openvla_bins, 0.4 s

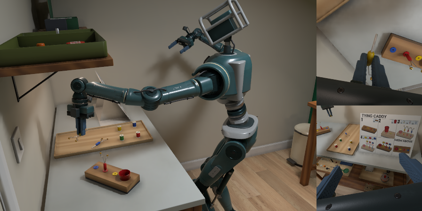R 119 -384 1827, -74 60 -31, -61 -41 68, 110. L -338 117 1171, -4 98 21, 91 12 -40, 11. Base. Camera 1536, -4 -93 -36

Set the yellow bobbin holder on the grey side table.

128 128 128 128 128 128 255 140 129 133 128 127 128 0 128 128 128
